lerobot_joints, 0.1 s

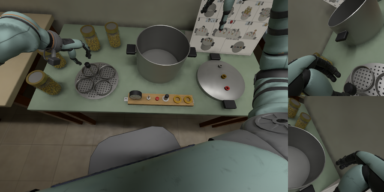R joints 40 58 16 117 115 -137 70, 477 -361 313, 0 0 -100, 99 17 0, 81, tips 13 -10 103, 18 89 104, 3 90 105. L joints 68 62 -55 109 93 -66 28, 524 133 170, 0 0 -100, -64 77 0, 33, tips 13 -16 105, 18 -62 106, 4 -63 105. Torso joints 207. Base. Head -14 58. Camera 145 -18 563, 37 -13 -92, -24 -97 4
{"right_j1.pos": 39.8, "right_j2.pos": 58.4, "right_j3.pos": 15.6, "right_j4.pos": 116.6, "right_j5.pos": 115.2, "right_j6.pos": -136.7, "right_j7.pos": 69.6, "right_grip.pos": 100, "right_thumb_x.pos": 12.6, "right_thumb_y.pos": -10.3, "right_thumb_z.pos": 103.3, "right_index_x.pos": 17.8, "right_index_y.pos": 89.0, "right_index_z.pos": 104.3, "right_middle_x.pos": 3.4, "right_middle_y.pos": 89.6, "right_middle_z.pos": 105.3, "left_j1.pos": 68.1, "left_j2.pos": 62.2, "left_j3.pos": -55.4, "left_j4.pos": 108.6, "left_j5.pos": 93.0, "left_j6.pos": -65.8, "left_j7.pos": 28.4, "left_grip.pos": 41, "left_thumb_x.pos": 12.6, "left_thumb_y.pos": -16.4, "left_thumb_z.pos": 104.8, "left_index_x.pos": 17.7, "left_index_y.pos": -62.2, "left_index_z.pos": 105.6, "left_middle_x.pos": 3.6, "left_middle_y.pos": -62.6, "left_middle_z.pos": 105.2, "t1.pos": 206.5, "forward.pos": 0.0, "left.pos": 0.0, "turn_left.pos": 0.0, "pan.pos": -14.4, "tilt.pos": 57.5}

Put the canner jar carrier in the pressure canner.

{"right_j1.pos": 39.8, "right_j2.pos": 58.4, "right_j3.pos": 15.6, "right_j4.pos": 116.6, "right_j5.pos": 115.2, "right_j6.pos": -136.7, "right_j7.pos": 69.6, "right_grip.pos": 100, "right_thumb_x.pos": 12.6, "right_thumb_y.pos": -10.3, "right_thumb_z.pos": 103.3, "right_index_x.pos": 17.8, "right_index_y.pos": 89.0, "right_index_z.pos": 104.3, "right_middle_x.pos": 3.4, "right_middle_y.pos": 89.6, "right_middle_z.pos": 105.3, "left_j1.pos": 67.4, "left_j2.pos": 62.1, "left_j3.pos": -55.3, "left_j4.pos": 108.5, "left_j5.pos": 92.3, "left_j6.pos": -65.0, "left_j7.pos": 27.9, "left_grip.pos": 42, "left_thumb_x.pos": 12.7, "left_thumb_y.pos": -16.1, "left_thumb_z.pos": 104.8, "left_index_x.pos": 17.6, "left_index_y.pos": -62.4, "left_index_z.pos": 105.6, "left_middle_x.pos": 3.6, "left_middle_y.pos": -62.5, "left_middle_z.pos": 104.9, "t1.pos": 206.5, "forward.pos": 0.0, "left.pos": 0.0, "turn_left.pos": 0.0, "pan.pos": -14.4, "tilt.pos": 57.5}
